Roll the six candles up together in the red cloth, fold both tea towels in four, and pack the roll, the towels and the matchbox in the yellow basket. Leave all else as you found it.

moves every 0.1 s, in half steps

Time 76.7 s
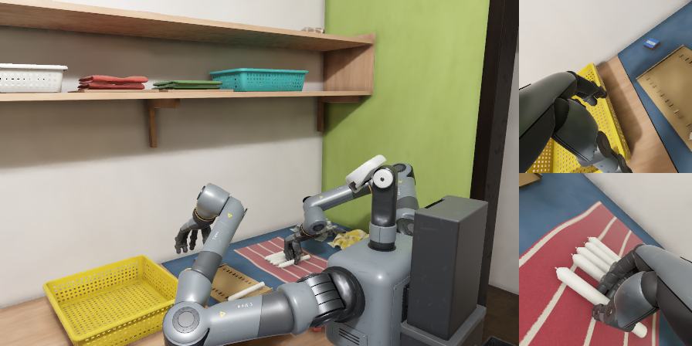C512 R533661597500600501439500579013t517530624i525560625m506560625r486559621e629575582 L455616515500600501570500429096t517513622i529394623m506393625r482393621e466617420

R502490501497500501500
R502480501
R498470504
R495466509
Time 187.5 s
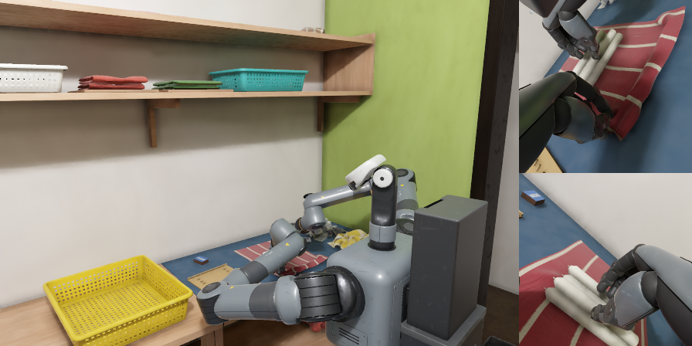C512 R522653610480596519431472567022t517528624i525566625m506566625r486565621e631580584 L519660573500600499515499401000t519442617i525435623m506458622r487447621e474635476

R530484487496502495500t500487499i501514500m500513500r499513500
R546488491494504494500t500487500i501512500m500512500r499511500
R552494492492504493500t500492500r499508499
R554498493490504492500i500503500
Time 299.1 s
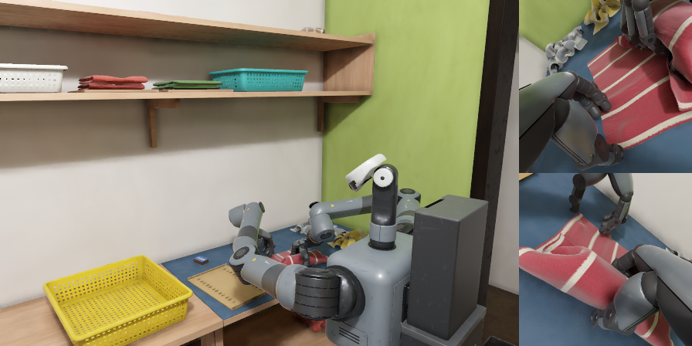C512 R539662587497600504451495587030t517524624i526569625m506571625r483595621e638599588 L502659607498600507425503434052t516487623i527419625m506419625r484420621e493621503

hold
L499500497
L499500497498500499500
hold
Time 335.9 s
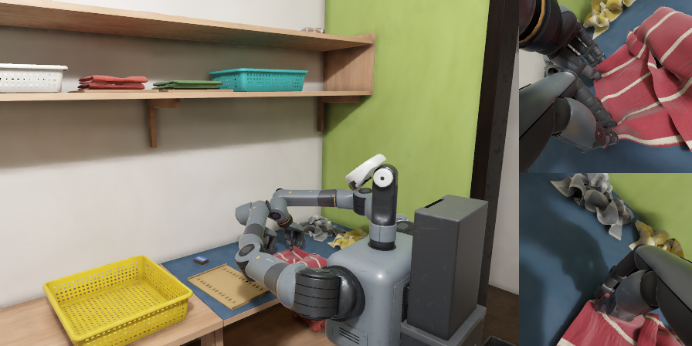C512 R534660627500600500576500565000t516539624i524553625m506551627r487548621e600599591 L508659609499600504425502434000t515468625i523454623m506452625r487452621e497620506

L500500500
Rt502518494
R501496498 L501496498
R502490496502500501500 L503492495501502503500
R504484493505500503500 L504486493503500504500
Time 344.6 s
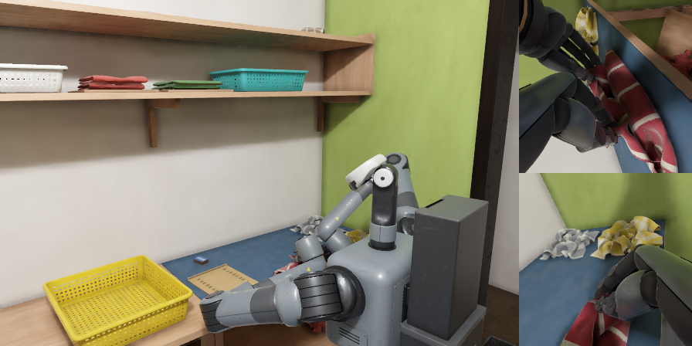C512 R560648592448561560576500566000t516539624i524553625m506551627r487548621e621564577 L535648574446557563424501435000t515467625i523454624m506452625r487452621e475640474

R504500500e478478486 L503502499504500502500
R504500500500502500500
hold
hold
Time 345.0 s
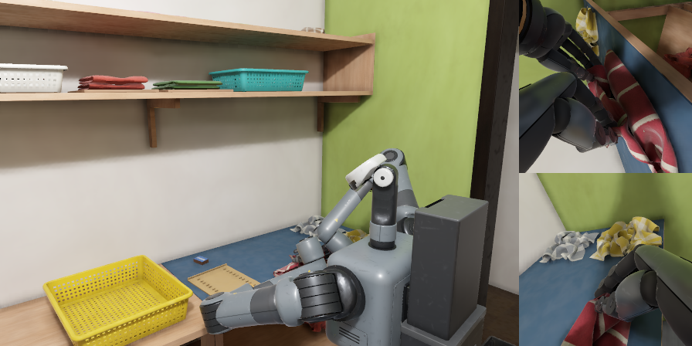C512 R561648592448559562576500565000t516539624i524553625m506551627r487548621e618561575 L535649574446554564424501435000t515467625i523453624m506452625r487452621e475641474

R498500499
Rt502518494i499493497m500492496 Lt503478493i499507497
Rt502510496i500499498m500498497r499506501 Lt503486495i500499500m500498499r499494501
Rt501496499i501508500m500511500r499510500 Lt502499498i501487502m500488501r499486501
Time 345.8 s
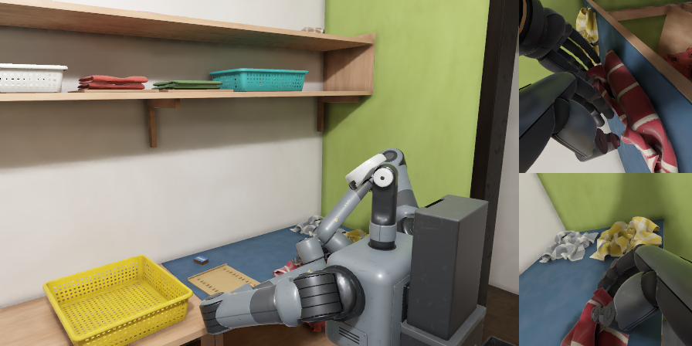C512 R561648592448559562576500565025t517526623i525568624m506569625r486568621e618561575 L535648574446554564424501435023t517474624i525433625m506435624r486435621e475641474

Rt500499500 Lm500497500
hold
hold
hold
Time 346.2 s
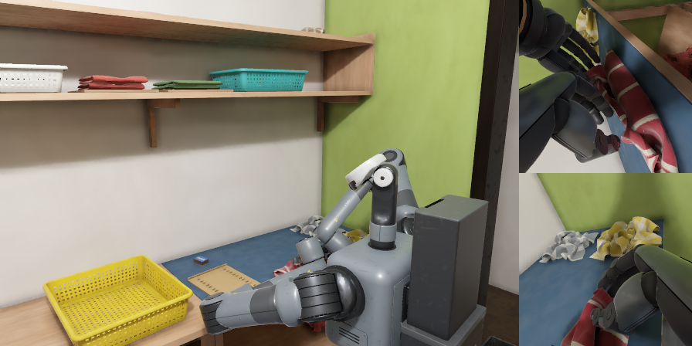C512 R561648592448559562576500565027t517525623i525568624m506569625r486568621e618561575 L535648574446554564424501435026t517475623i525432624m506432624r486432621e475641474

R501498498497500496500 L502498496496500498500
R503498495492498493500 L503496495492500493500
R506496494487498491500 L506496494488500489500
R507494492484500487500 L507496492484500487500e496482507
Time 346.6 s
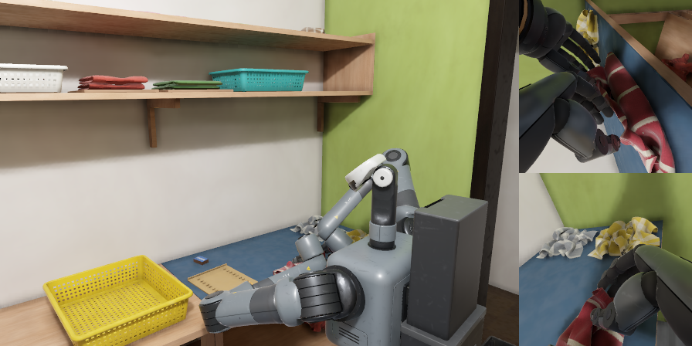C512 R562648591450565558576500565027t517525623i525568624m506569625r486568621e622561575 L536648573449560561424501435026t517475623i525432624m506432624r486432621e475640474

R507492492484500487500e537510500 L508492490484500487500
R505492491484500487500e543520505 L505492491484500487500
R508492490484500487500e536518501 L505492491484500487500
R507490492484500487500e529510498 L506490489483500486500
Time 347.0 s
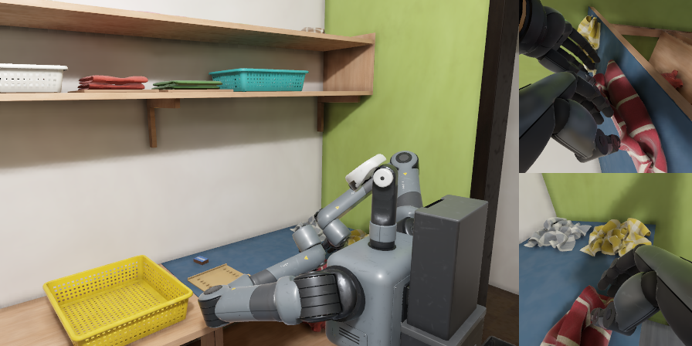C512 R563647589458576549576500565027t517525623i525568624m506569625r486568621e630563575 L538647571455572553424501435026t517474623i525432624m506432624r486432621e474637476

R507490492484500487500e527514501 L506490489483500486500
R507490492484500484500e526520507 L505488491484500487500
R508490493484500484500e521514503 L505488491484498487500
R508490493484500487500 L505490491484498487500
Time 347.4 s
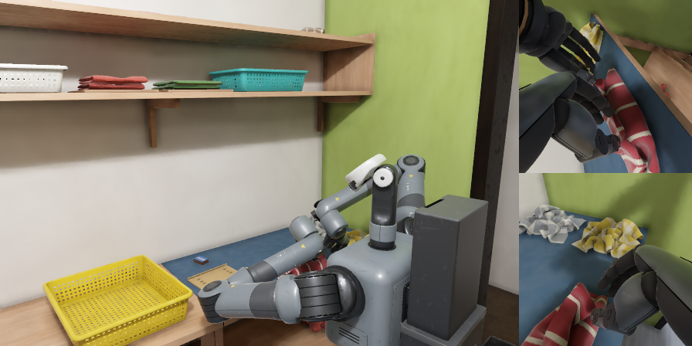C512 R565645587467586539576500565027t517525623i525568624m506569625r486568621e635566575 L539645568464582543424501435026t517474623i525432624m506432624r486432621e474634477

R506492494489500492500 L504492493488500489500
R503494495492500493500 L503494495491500491500
L501496498
R500500500498500499500
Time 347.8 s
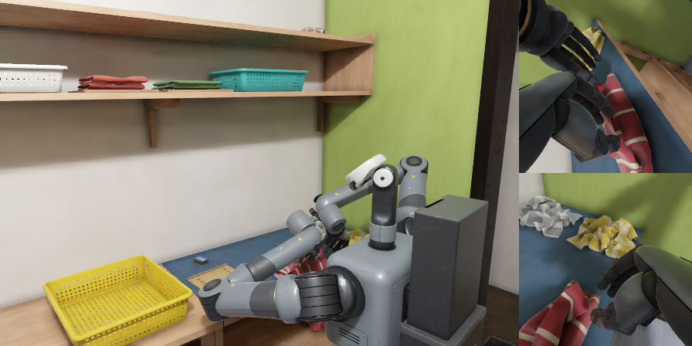C512 R566644586472590534576500565027t517525623i525568624m506569625r486568621e637567575 L540644567469587538425502434026t517474623i525432624m506432624r486432621e474634478

hold
R500500500
R497498501t500497500i500503500m500503500r500503500 Lt500503500i500497500m500497500r500497500
R493494505497500496500 L495498504495500497500
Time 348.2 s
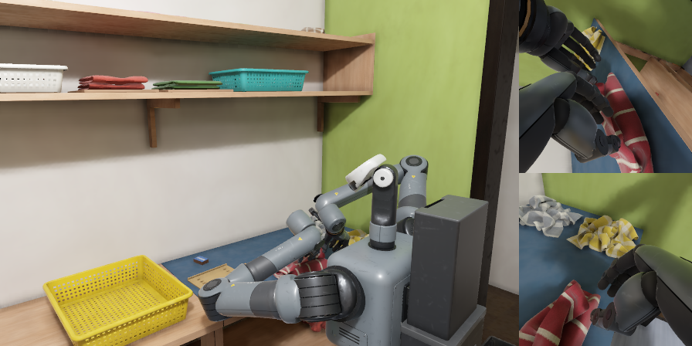C512 R566644586472590533576500565030t517524623i526570624m506570625r485570621e636567575 L540644567469588537424501434029t517476623i526430624m506430624r485431621e474634478

R486488508494500494500t500498500m500502500 L492492511490500492500r500497500
R479484513489500492500 L488486518489500487500
R475480521486500488500 L485484524485500485500
R472484526488500489500 L481484526484502484500
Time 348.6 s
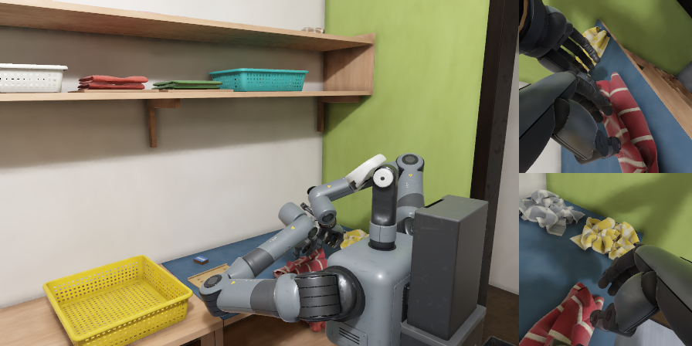C512 R561640589479594525576500565032t517523623i526571624m506571625r485571621e633565575 L538641571478594528424502435032t517477623i526429624m506429624r485429621e475631480

R473490528489500492500 L481486526484502484500
R474494531489500492500 L477490529487500486500
R475496532490500492500 L475494532490500490500
R475498532490500492500 L475498534491500491500
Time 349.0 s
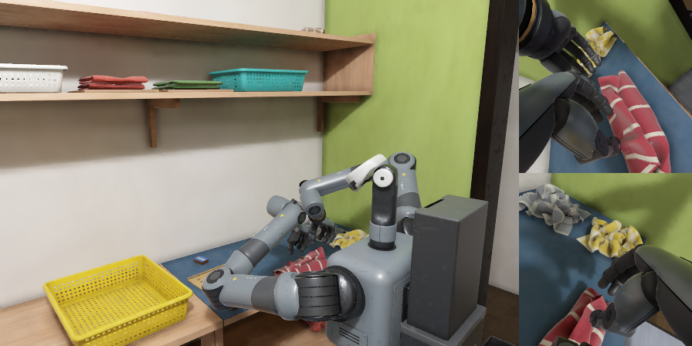C512 R556639596485597517576500565032t517523623i526571624m506571625r485571621e627564576 L533639577488598519424503435032t517477623i526429624m506429624r485429621e476629484

R474500531490500492500e467492502 L473500533490498492500
R475502532492500493500 L472500535490498492500
R476504530492500493500 L473500533490500492500
R478510531492500493500 L475506532491500491500
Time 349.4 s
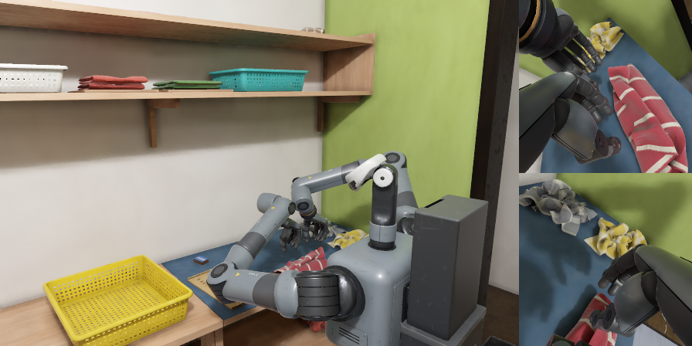C512 R551640603491599511576500564032t517523623i526571624m506571625r485571621e619563577 L527640584494599511425503434032t517477623i526429624m506429624r485429621e479627488

R477516529492498493500 L476514530491500491500
R479522525494498494500 L478524527492500493500
R484528521496500495500 L484530521494500494500
R491532513 L492534511
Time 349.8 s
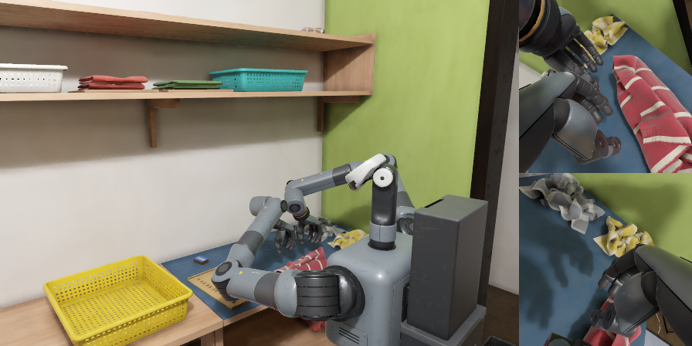C512 R547646608495600506576500565032t517523623i526571624m506571625r485571621e612566579 L523645589500600505425504434032t517477623i526429624m506429624r485429621e482627492

R495534504498500499500 L495536504498500499500
R499528502 L497530501
R500520500 L500522500
hold
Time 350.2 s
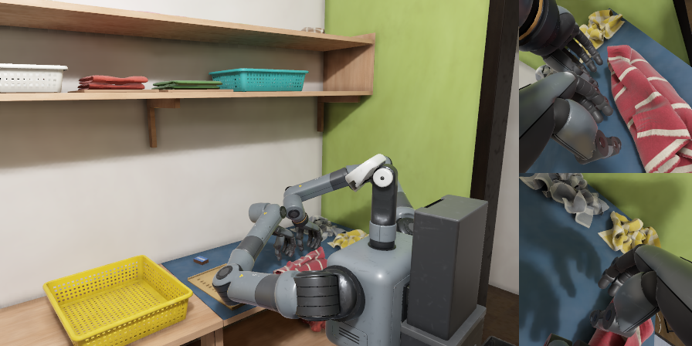C512 R546651608496600505576500565032t517523623i526571624m506571625r485571621e610568580 L523651590500600505425503434032t517477623i526429624m506429624r485429621e482630491

R501502498
L500500500
R500500500 L500500500
R500500500
R505500496 L505500496
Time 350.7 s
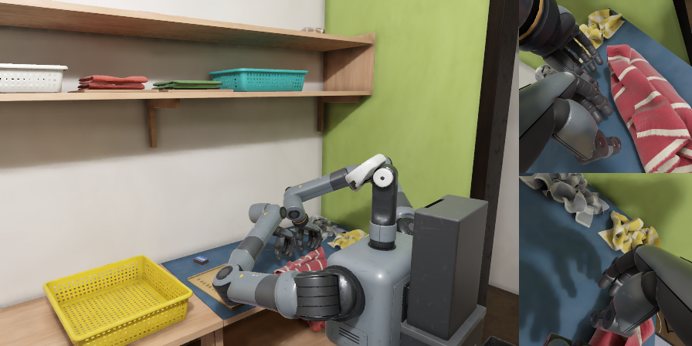C512 R546651608495600505576500565032t517523623i526571624m506571625r485571621e610568580 L523651590500600505425503434032t517477623i526429624m506429624r485429621e483630491

R508498490 L508500490
R511498483502500501500 L510500485
R514500478 L513500480
R516500479 L516500479502500501500
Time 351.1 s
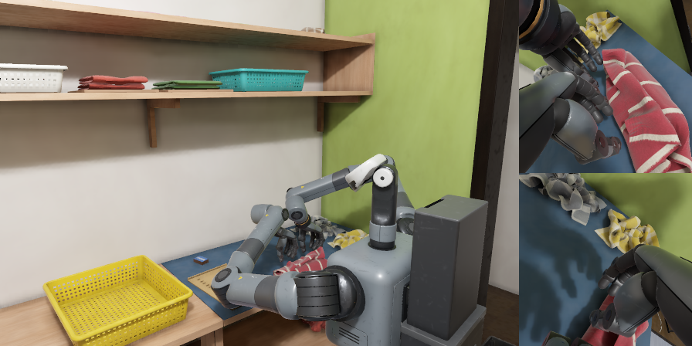C512 R549651605495600506576500565032t517523623i526571624m506571625r485571621e612567580 L525652587500600505425503434032t517477623i526429624m506429624r485429621e481631489

R516500479 L515500481
R516502479502500501500e512492495 L515500481
R516500479 L515500481
R516500479 L515500481
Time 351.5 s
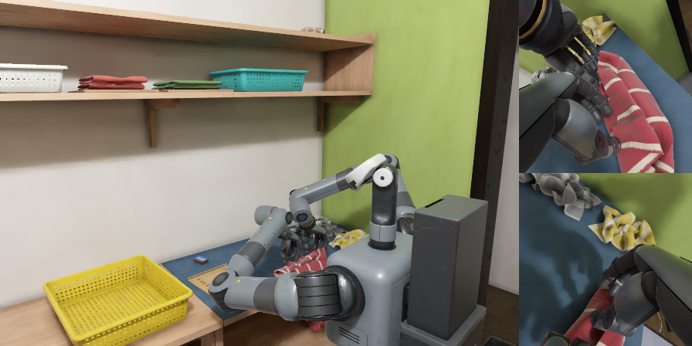C512 R552651601494600507576500565032t517523623i526571624m506571625r485571621e615566579 L528652583499600506425503434032t517477623i526429624m506429624r485429621e480633487

R516500479 L515500481502500501500
R516500479 L515500481
R516500479502500501500 L516500479
R516500479 L516500479
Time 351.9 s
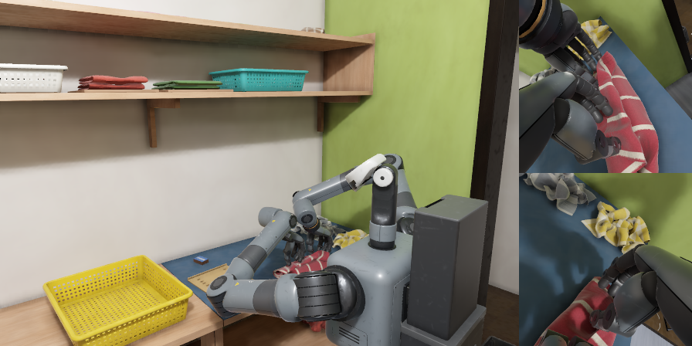C512 R555651596494600507576500565032t517523623i526571624m506571625r485571621e618566579 L531652579499600507425504434032t517477623i526429624m506429624r485429621e479635484

R516500479 L515500481
R516500479 L515500481
R515500481499500502500 L514500483501500503500
R511500483 L510500485
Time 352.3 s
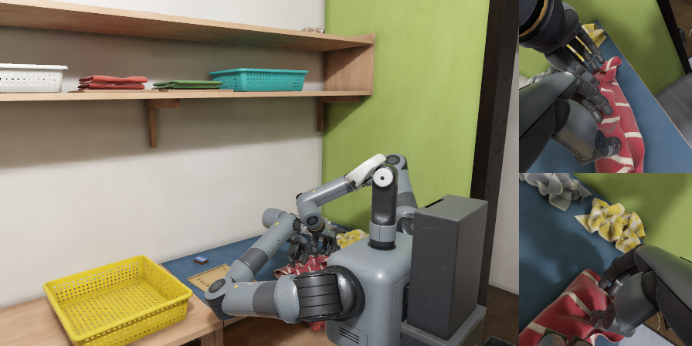C512 R559651592494599508576500565032t517523623i526571624m506571625r485571621e622566579 L535652575498600507425503434032t517477623i526429624m506429624r485429621e478636482

R508500489500500500500 L508500489
hold
hold
hold
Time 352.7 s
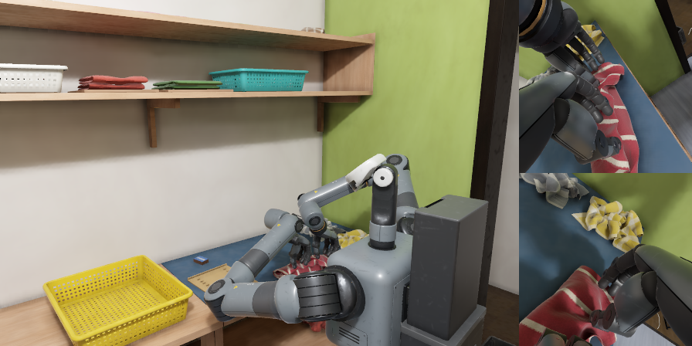C512 R560651590493599508576500565032t517523623i526571624m506571625r485571621e622566578 L536652573497600507425503434032t517477623i526429624m506429624r485429621e478636482

hold
R501500498501500498500t500496500i500503500m500503500r500504500 L493490496
R500500500502500496500t500491500i501509500m500509500r499509500 L485480494
R502498501503500495500t500486500i501514500m500514500r499513500 L475472491
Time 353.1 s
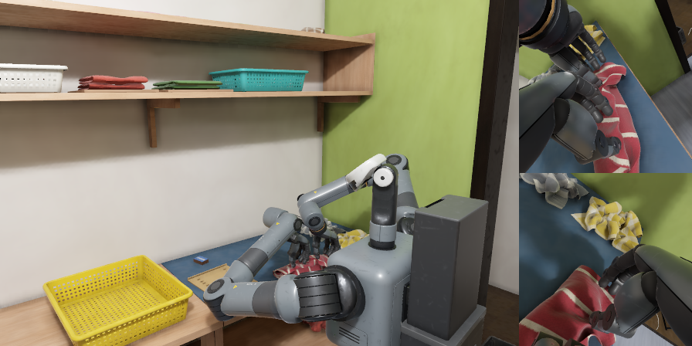C512 R560651590494599509576499565039t517519623i526575624m506575625r485575621e622566578 L534650572497600507425503434032t517477623i526429624m506429624r485429621e477635481

R501496503506502494500t500484500i501515500m500515499r499514500 L466468488
R501496503506502494500t500489500r499510500 L459470484
R502498501504500493500m500505500 L455476482
R504498502505500491500 L453484481
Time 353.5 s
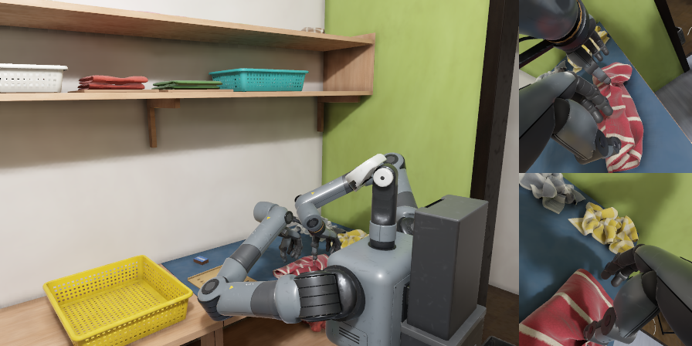C512 R561651590499599512576493564068t517504624i527589624m506589624r484589621e619565578 L526644569498600507425503434032t517477623i526429624m506429624r485429621e474633477

R503498504505502491500e481490494 L452488480
R501498503504502493500 L452490480
R501496503504500493500 L451490482
R501496503506500494500 L452490480
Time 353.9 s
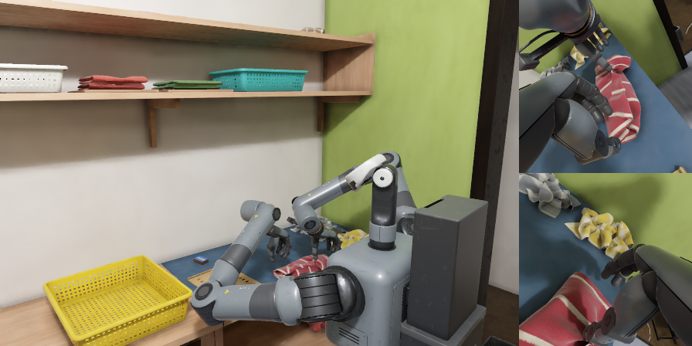C512 R562650591505599515576486563070t517504623i527590624m506590625r484590621e615564577 L515641565498600508425503434032t517477623i526429624m506429624r485429621e471632471

R501498503506500494500 L452490480
R502498501504502493500 L452490480
R502498501504502493500 L452490480
R501498503504500493500 L460492485
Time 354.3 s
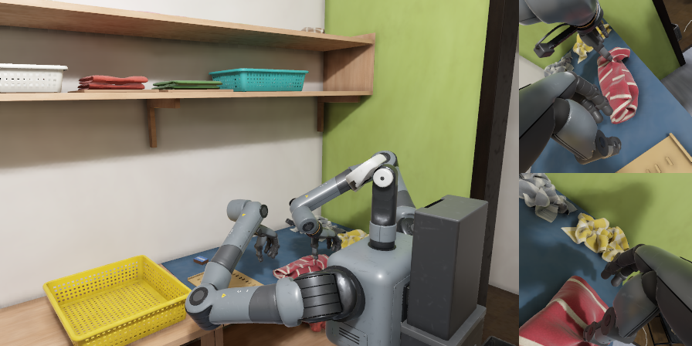C512 R562650592510598518576480562070t517504623i527590624m506590625r484590621e612563577 L504639560498600508425503434032t517477623i526429624m506429624r485429621e468632466

R502498501503500495500 L474494490
L487496495
R502500501 L496498498
hold
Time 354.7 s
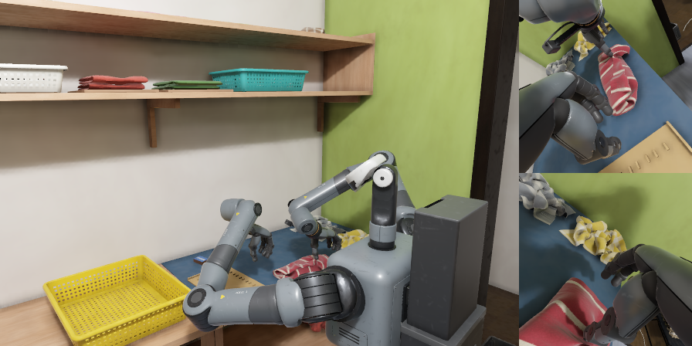C512 R562650592513597520575477562070t517504623i527590624m506590625r484590621e610563577 L501638559498600508425503434032t517477623i526429624m506429624r485429621e468631464

hold
R500492500 L504500505498494499500t500503500i500497500m500497500r500497500
R502484501499500502500 L508498511496488498500t500509500i501492500m500491500r499492500
R505476503497500505500 L514494517496482500500t500514500i501487500m500486500r499487500e499482511
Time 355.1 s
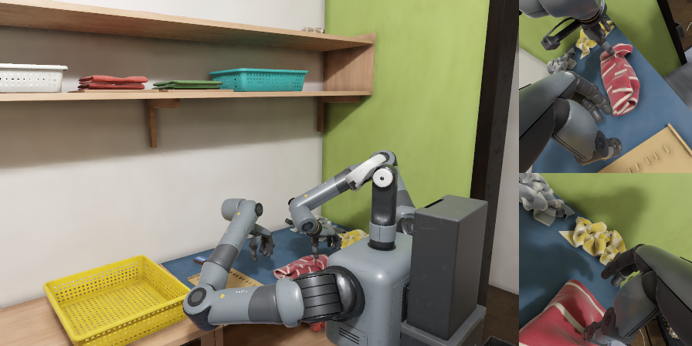C512 R562648592513597520575478562070t517504623i527590624m506590625r484590621e612563577 L501638560498600506427503432035t517479623i526427624m506427624r485427621e468631465

R506470506495498504500 L518494521495476502500t500513500i501488500m500488500r499488500e500480516
R506468506495498504500 L520494522492474502500
R506468506497500505500 L520494522493474501500m500497500
R507468508495500504500 L520494522493474501500
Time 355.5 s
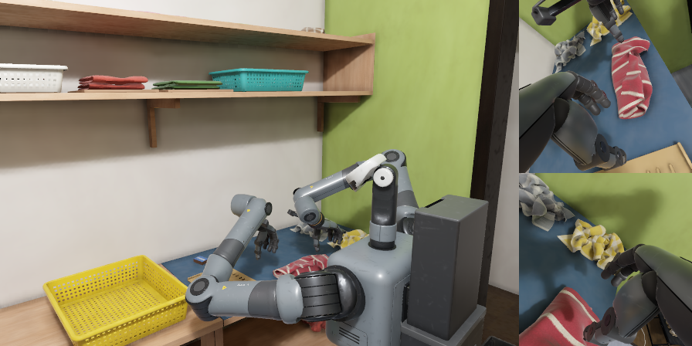C512 R564641593508598516576483563070t517504623i527590624m506590625r484590621e619562576 L505637565497600500442498419062t517493623i527414624m506414624r484414621e468627469

R506468510495500504500 L520494522493474501500
R508472514496500503500 L522496521493474501500
R509474516497500501500 L525500521493474501500
R510476519497498501500 L526502519493474501500
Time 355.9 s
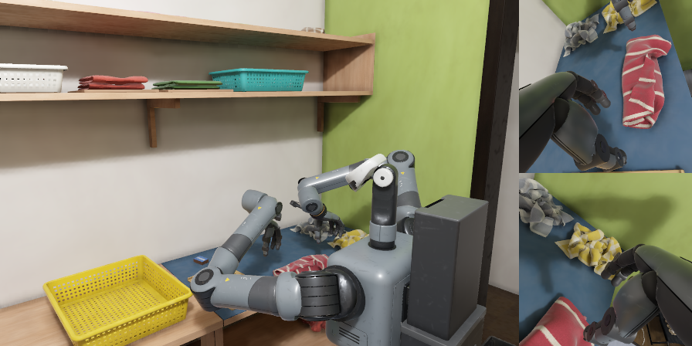C512 R565636596506599514576487564070t517504623i527590624m506590625r484590621e626562575 L510636569497600494457493410063t517493623i527414624m506413624r484413621e471624476

R509476521497498501500 L530506516493474501500
R511476522497500501500 L533508516492474502500
R511478522497500501500 L534506517492474502500
R510478524497498501500 L534508517493474501500
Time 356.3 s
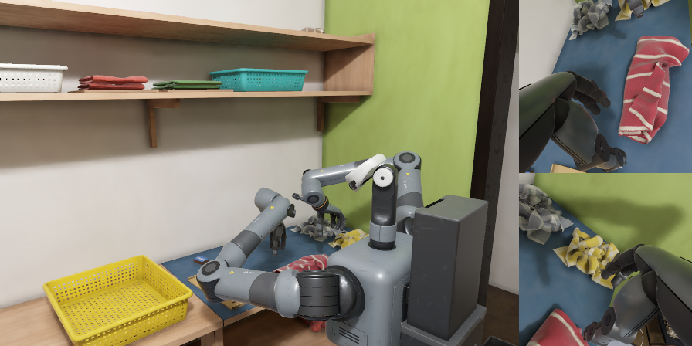C512 R567630601505599511575489565070t517504623i527590624m506590625r484590621e631563574 L517637573498599486479486403063t517493623i527414624m506413624r484413621e474622482

R508476523496498500500 L534508517493476501500
R509476521 L533508516493476501500
R509478521497500501500 L533506516493474501500
R511478522497498501500 L531506515492474502500
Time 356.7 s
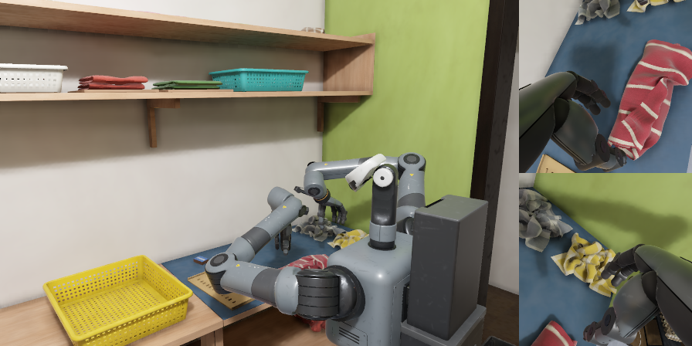C512 R569625606505600508575491566070t517504623i527590624m506590625r484590621e634565574 L525639576501598480498480402063t517493623i527414624m506413624r484413621e479619490

R511478522497498501500 L533508516492476502500
R509478521497500501500 L529516514495478502500
R508476523497500501500e507496495 L524524511495482502500
R508476523497498501500 L513532505497490501500
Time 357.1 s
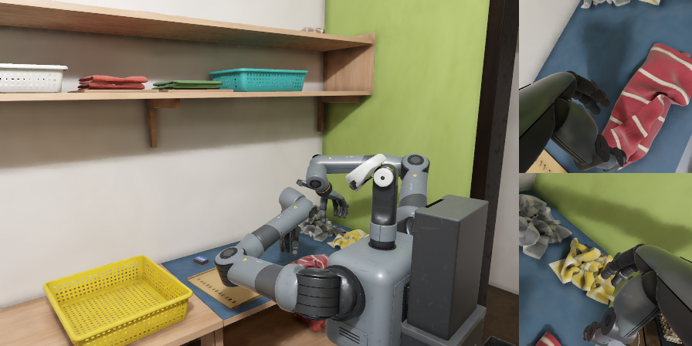C512 R571620610504600506574493566070t517504623i527590624m506590625r484590621e637565573 L531642579504597475513475404063t517493623i527414624m506413624r484413621e484618496

R509478521497498501500 L504538500500496500500
R507482516 L502534496
R505486512498500499500 L501524498
L500512500
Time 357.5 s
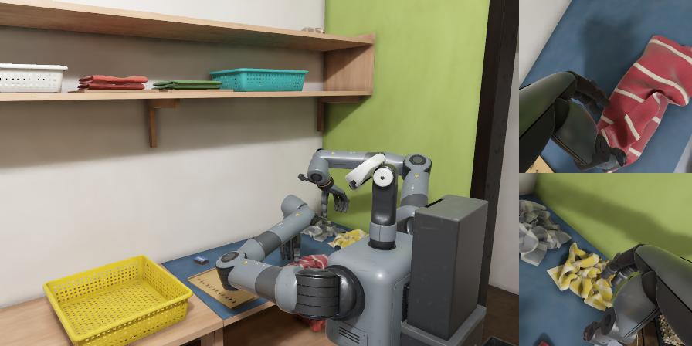C512 R573616615504600504574495567070t517504623i527590624m506590625r484590621e638565573 L532650579504597474516474405063t517493623i527414624m506413624r484413621e484622495

hold
L501500498
hold
hold
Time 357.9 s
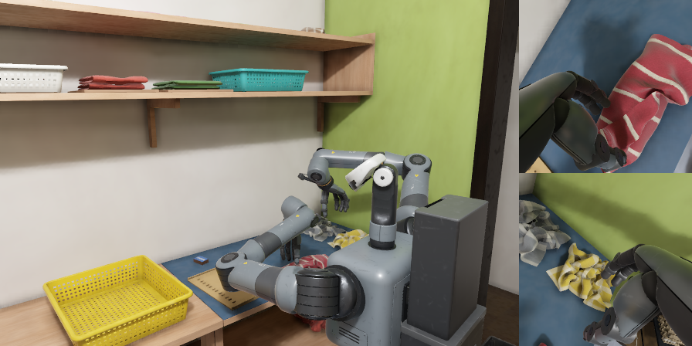C512 R573616615504600504574495567070t517504623i527590624m506590625r484590621e638565573 L532650579504597474516474405063t517493623i527414624m506413624r484413621e484622495

hold
L502500496
L505500491
L506500485
L507500483
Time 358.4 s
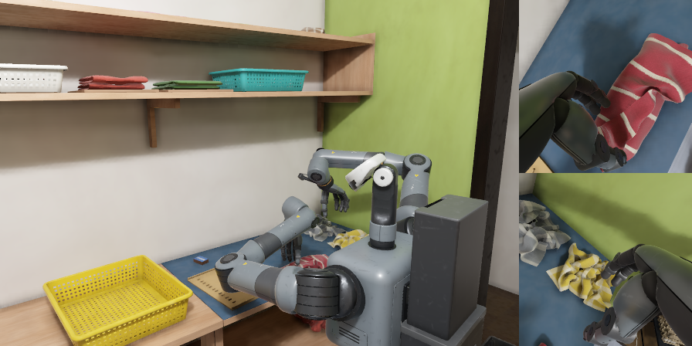C512 R573616615504600504574495567070t517504623i527590624m506590625r484590621e638565573 L533650577504597474516474405063t517493623i527414624m506413624r484413621e483623494

L508500482
L508500482
L508498482
L509498480
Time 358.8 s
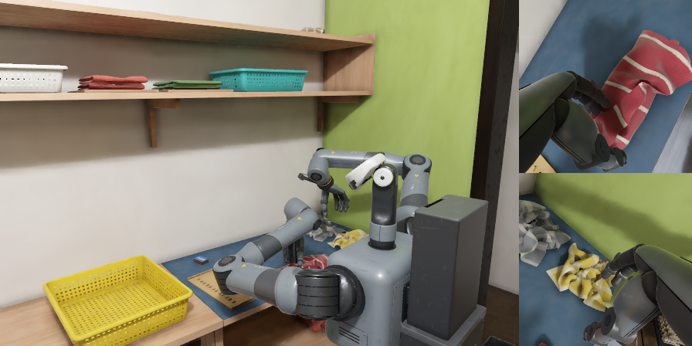C512 R573616615504600504574495567070t517504623i527590624m506590625r484590621e638565573 L534650573504597475516474405063t517493623i527414624m506413624r484413621e482623493

L509500480
L510502482
L510500482
L508500482
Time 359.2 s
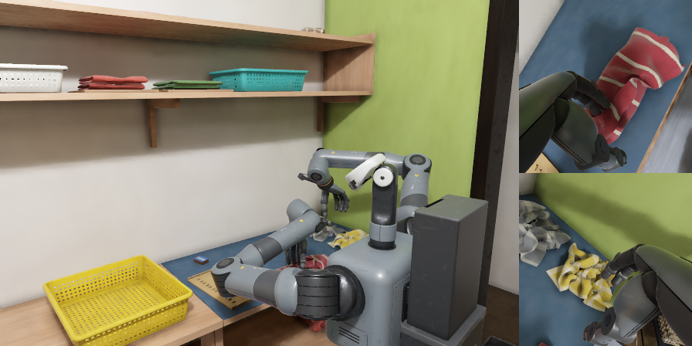C512 R573616615504600504574495567070t517504623i527590624m506590625r484590621e638565573 L536650570504597475516474405063t517493623i527414624m506413624r484413621e481625491

L506500485
L504500489e496494498
hold
hold
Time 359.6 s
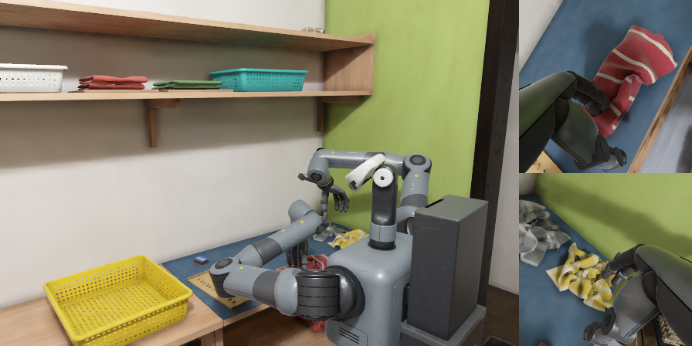C512 R573616615504600504574495567070t517504623i527590624m506590625r484590621e638565573 L537650567504597475516474405063t517493623i527414624m506413624r484413621e480624490

hold
L502500496
L505502491
L505504487
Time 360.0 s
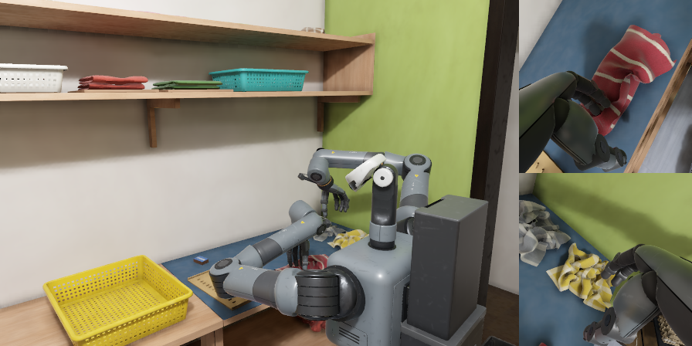C512 R573616615504600504574495567070t517504623i527590624m506590625r484590621e638565573 L538651565504597475516474405063t517493623i527414624m506413624r484413621e480624490

L505506482
L506506481
L505506482
L507508483
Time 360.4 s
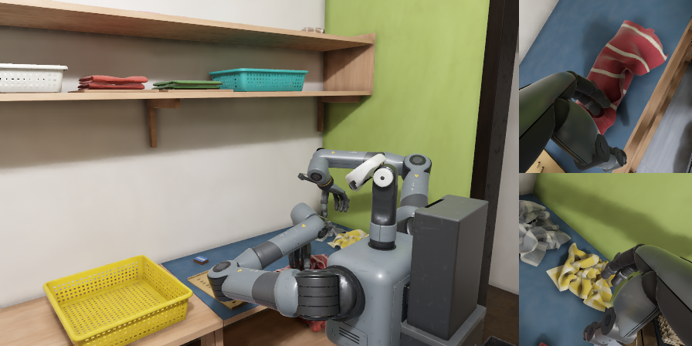C512 R573616615504600504574495567070t517504623i527590624m506590625r484590621e638565573 L539652562504597475516474405063t517493623i527414624m506413624r484413621e479626488

L507508483
L507508483
L507508483
L507508483
